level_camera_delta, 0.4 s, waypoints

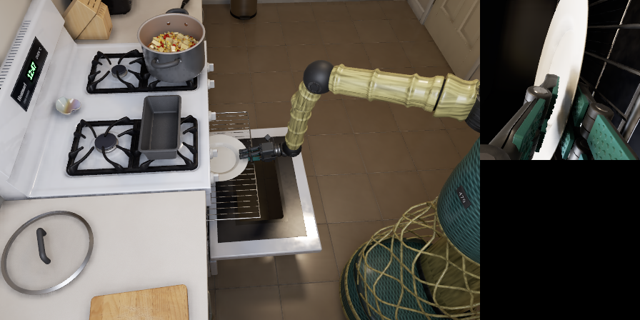R 45 1372 1016, -98 20 -6, 20 98 1, 15. Camera 1628, 2 81 59, 100 -2 0

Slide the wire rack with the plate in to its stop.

R566500505500500500500
